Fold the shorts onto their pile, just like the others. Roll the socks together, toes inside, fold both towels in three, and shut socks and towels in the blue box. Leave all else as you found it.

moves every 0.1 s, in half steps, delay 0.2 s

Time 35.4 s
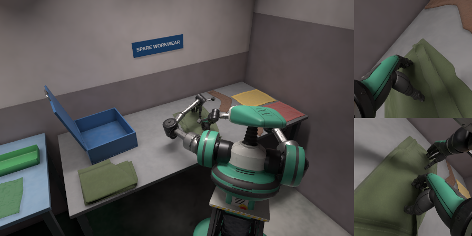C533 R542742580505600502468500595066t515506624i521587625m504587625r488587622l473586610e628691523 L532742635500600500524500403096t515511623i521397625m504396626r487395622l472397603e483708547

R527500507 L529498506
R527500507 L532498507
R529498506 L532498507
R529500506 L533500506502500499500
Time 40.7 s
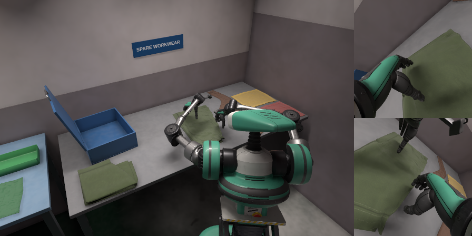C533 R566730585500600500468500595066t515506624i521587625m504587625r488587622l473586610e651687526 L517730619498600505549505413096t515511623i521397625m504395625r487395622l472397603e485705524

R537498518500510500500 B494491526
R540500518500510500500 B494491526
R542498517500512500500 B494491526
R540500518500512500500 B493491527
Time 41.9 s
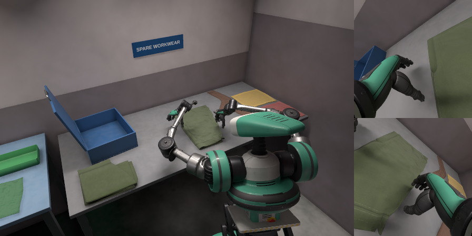C533 R566730585500600500468500595066t515506624i521587625m504587625r488587622l473586610e654687531 L487730591497600504567505426096t515511623i521397625m504395625r487395622l472397603e478705492

R538500519500510500500 B494491526
R538500519500510500500 B494491525
R537500518500510500500 B494491525
R538496515500510500500 B494492524
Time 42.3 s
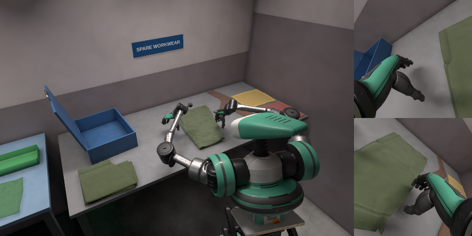C533 R565730585500600500468500595066t515506624i521587625m504587625r488587622l473586610e654688533 L480730582497600504572505431096t515511623i521397625m504395625r487395622l472397603e477705481

R536498516499510498500 B494492524
R534500517500510500500 B494492524
R532500517500508500500 B495492523
R534500517500508500500 B495492522
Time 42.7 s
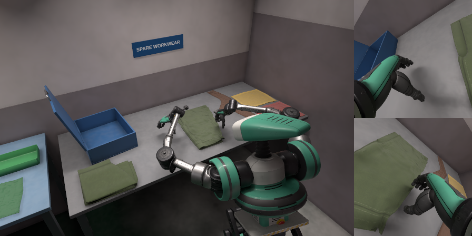C533 R565730585500600500468500595066t515506624i521587625m504587625r488587622l473586610e654688534 L474730572496600504577505436096t515511623i521397625m504395625r487395622l472397603e477705471

R533498516502508499500 B495493521
R530498515502508499500 B495493521
R528498512500508500500 B495494520
R527498513500508500500 B496493519
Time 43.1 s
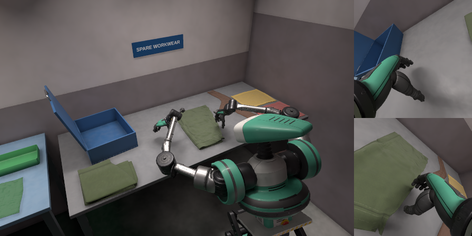C533 R565730585500600500468500595066t515506624i521587625m504587625r488587622l473586610e655688536 L468730563496600503580505441096t515511623i521397625m504395625r487395622l472397603e478705463

R528500515500508500500 B496494517
R527498513500506500500 B496494517
R525500511500506500500 B496495516
R521498509500506500500 B496495515
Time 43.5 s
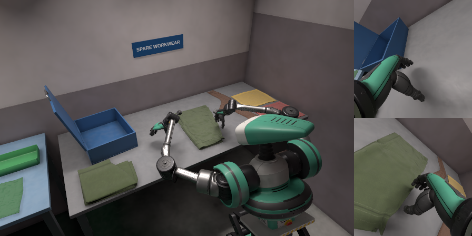C533 R565730585500600500468500595066t515506624i521587625m504587625r488587622l473586610e655688537 L463730554496600503584505446096t515511623i521397625m504395625r487395622l472397603e479705455

R519498509500506500500 B496495514
R520500510500506500500 B497495513
R519500509500504500500 B498496512
R516500508500504500500 B498497510
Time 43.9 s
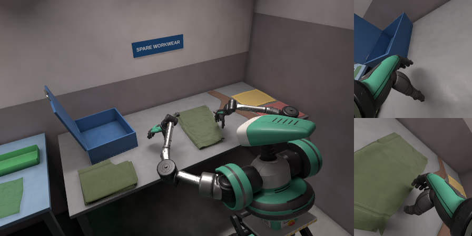C533 R565730585500600500468500595066t515506624i521587625m504587625r488587622l473586610e656689539 L461730547496600503586505449096t515511623i521397625m504395625r487395622l472397603e480705450

R512500506 B497497509
R512498503500504500500 B497497509
R512498503 B498497508
R511498505 B499498506
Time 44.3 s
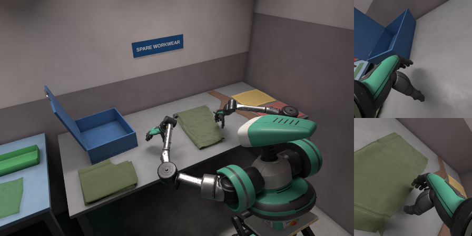C533 R565730585500600500467500595066t515506624i521587625m504587625r488587622l473586610e656689539 L459730543496600503587505451096t515511623i521397625m504395625r487395622l472397603e481705446

R506500505500502500500 B499498504
R504500502 B499499503
R503498500 B499499503
hold
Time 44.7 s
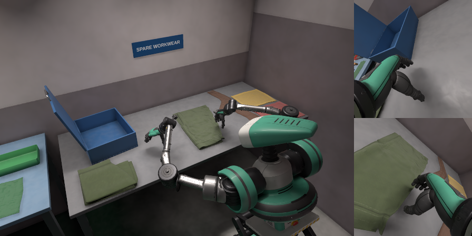C533 R565730585500600500468500595066t515506624i521587625m504587625r488587622l473586610e656689540 L458730540496600503588505453096t515511623i521397625m504395625r487395622l472397603e481705444

hold
hold
R500500493500498500500t500505500i500495500m500496500r500496500l499500499 L510498497500506500500t500493501i500503500m500504500r500503500l500502501
R500498486500494500500m500495500r500495500l499500499 L522496497500514500500t500487501i500508500m500510500r500509500l500506503
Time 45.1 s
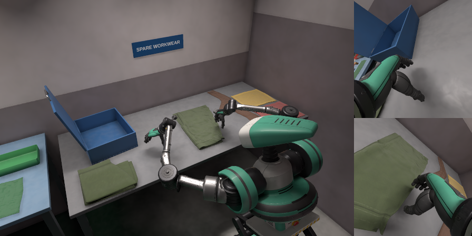C533 R565730585500600500467500595066t515506624i521587625m504587625r488587622l473586610e656689540 L457730540496600503588505453096t515511623i521397625m504395625r487395622l472397603e481705443

R498496477500492500500t500505500i500495500m500495500r500495500l499500499 L534494496499520498500t500486501i500509500m500512500r500511500l500507504
R497496472500490500500t500504500m500499500l499500499 L544492496499526498500t500489500i500507499m500512500r500511499
R497498468500488500500t500510500i500495500m500498500l499501498 L554494496497530500500t500489500i500508499m500512500r500511500l500506503
R496500466500486500500t500501500i500499500m500499500l499504498 L556494496497534500500t500496500i500510500m500511500r500511500l501508503
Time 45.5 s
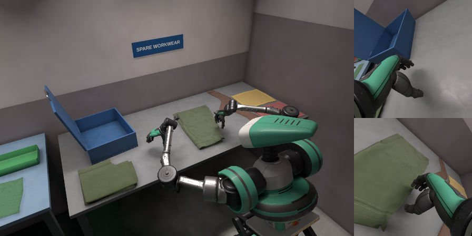C533 R564730581500600500463500593055t515512624i521582625m504583625r488582622l473582611e657689540 L464729539496600503581504442073t515496625i521408626m504408625r487407622l472404606e481705441

R496498466500486500500t500498500l500502498 L562494497499536498500t500495500i500504500m500505500r500505500l501510502
R497498468500486500500i500502500 L562494497499536498500i500505500m500503500r500504500
R497498468500486500500 L562496497499534498500i500501500m500501500l500504500
R495500469500486500500 L564496501498536497500t501489499i500506499m500504499
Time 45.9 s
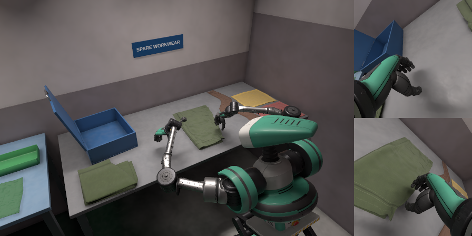C533 R564730575500600500455500589052t515514624i521580625m504582625r488582622l473584609e660689539 L474728539497600502567504426058t515490625i521416626m504417626r487416622l473414609e480706438

R496500471500486500500 L566498500498536497500t501500500i500501500m500501500e499496498
R496500473500486500500 L566498502497536500500t500502500
R497498475498486501500 L564498501497534500500
R497498475498486501500 L567498501498534497500m500499500
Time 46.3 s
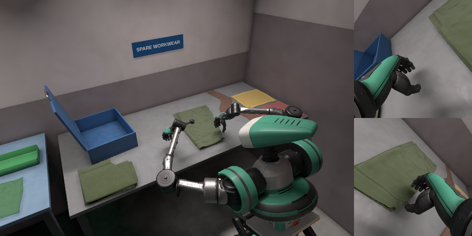C533 R563730568500600501445499584054t515513624i521581625m504582625r488582622l473584609e661690539 L489728539498600501544502410052t515486625i521419625m504420625r487418622l473416609e479706437

R497502475499484498500 L568500503498536497500
R495504476500486497500 L570500504499536498500
R497508478502486499500 L570506504500536500500
R497512478502486499500 L571510506501534502500
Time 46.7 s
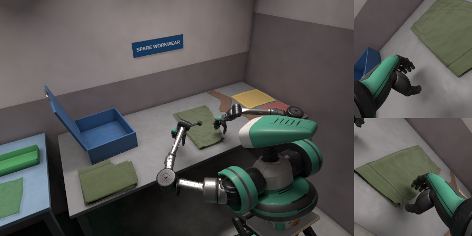C533 R562730564500600500437500578054t515513624i521581625m504582625r488582622l473584609e662690539 L503728539499600500521500402054t515488625i521418626m504419625r487418622l473416609e480707439

R498516480502486499500 L572520505500534503500e507506517
R498518480500486497500 L573524506500534503500e508506519
R497518482502486499500 L569526507500532503500
R498516487502488499500 L562528507500530503500
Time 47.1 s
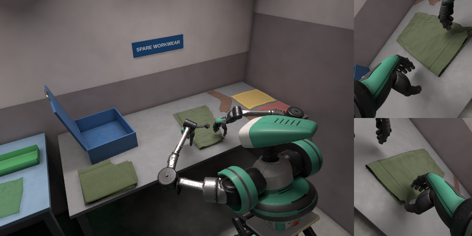C533 R561732560501600501431500572054t515513624i521581625m504582625r488582622l473584609e663691539 L515731540498600500499500400054t515488625i521418626m504419625r487418622l473416609e482709443

R499514491502492499500 L551522506500524500500
R499510491500494500500 L540516504500518500500
R498506494500496500500 L521508502
hold
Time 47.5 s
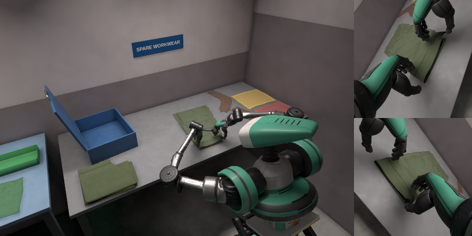C533 R561736558502600503425500567054t515513624i521581625m504582625r488582622l473584609e664692539 L527736542497600500480500402054t515488625i521418626m504419625r487418622l473416609e484711447

hold
hold
hold
R502500499 L502502499
R500504497 L502504499500498500500
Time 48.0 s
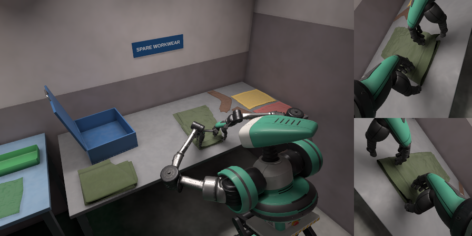C533 R561736557502600502425500566054t515513624i521581625m504582625r488582622l473584609e664692539 L529736542497600501478500402054t515488625i521418626m504419625r487418622l473416609e484711447

R498508497 L503508500502494499500
R497512495 L503512500503490500500
R497514495501500502500 L504514499503490500500
R498514497 L504514499502490499500
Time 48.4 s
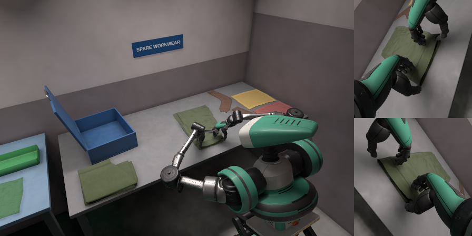C533 R560738557502600502425500566054t515513624i521581625m504582625r488582622l473584609e664693539 L529738542497600501481501402054t515488625i521418626m504419625r487418622l473416609e484712447

R498512497 L506512501502490499500
R498512497 L506512501500490500500
R498512497 L503510500500492500500
R499508498 L502506499
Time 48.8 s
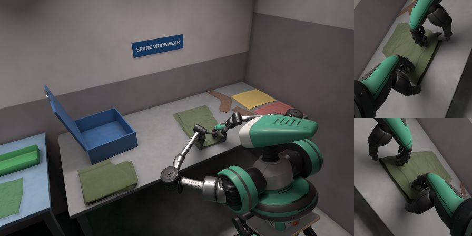C533 R560741556501600503425499566054t515513624i521581625m504582625r488582622l473584609e663694539 L530741542497600502489501401054t515488625i521418626m504419625r487418622l473416609e484713447

R499504498501500502500
L500500500501498502500
hold
L502500499500500500500
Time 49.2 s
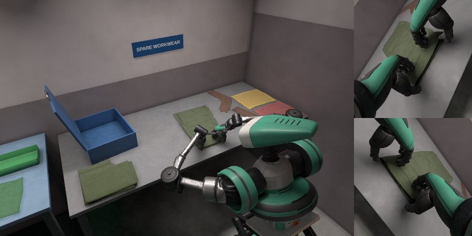C533 R560742556501600503424498566054t515513624i521581625m504582625r488582622l473584609e663695540 L530742542497600502491502400054t515488625i521418626m504419625r487418622l473416609e484714447

hold
hold
L500500500
R500502500 L500504500
R500504500 L500506500
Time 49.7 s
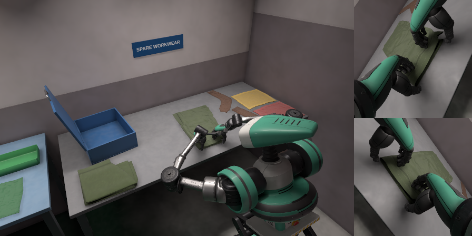C533 R560742556501600503425498566054t515513624i521581625m504582625r488582622l473584609e663695539 L530742542497600502491502400054t515488625i521418626m504419625r487418622l473416609e484714447

R500508500 L500506500
R502506499 L500506500
R502506499 L500508500
R500506500 L500508500
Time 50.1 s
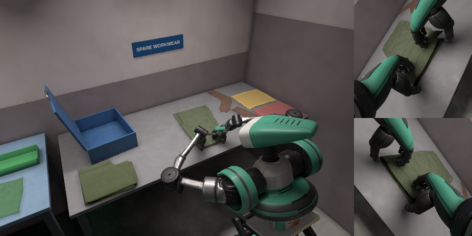C533 R560743556501600504425498566054t515513624i521581625m504582625r488582622l473584609e664695540 L530743542497600502491502400054t515488625i521419626m504419625r487418622l473416609e484714447

R500508500
hold
R500506500
hold
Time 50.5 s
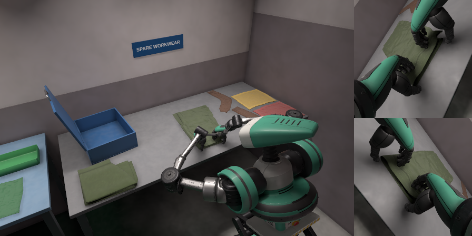C533 R560744556500600504425497566054t515513624i521581625m504581625r488582622l473584609e664696540 L530743542497600503491503400054t515488625i521419625m504419625r487418622l473416609e484715447

R500508500i499500500 L500508500
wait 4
Ri500500501
hold
Lm500499501
hold
hold
Rt500505500i500495500m500495500r500495500l500495500 Lt500495500i500505500m500505500r500505500l500504500
hold
Rt500505500i500495499m500495500r500495500l500495500 Lt500495500i500505500m500505500r500505500l500504500
Rt500504500i500494499m500495500r500495500l500495500 Lt500496500i500505500m500506500r500505500l500504500
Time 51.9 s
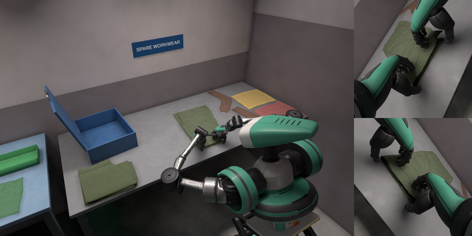C533 R559744556500600504424497565050t515515624i521580626m504580625r488579622l473581609e664696540 L530743543497600504491503400051t515486625i521420625m504420626r487420622l473418609e484715447

Rt500504500m500495500r500495500l500495500 Lt500496500i500505500r500506500l500504500
Rt500504500i500495500m500495500r500495500l500495500 Lt500496500i500505500m500506500r500506500l500504500
Rt500504500m500495500r500495500l500495500 Lt500496500i500506500m500506500r500506500l500504500
Rt500504500i500495500m500495500r500495500l500495500 Lt500496500m500506500r500506500l500504500
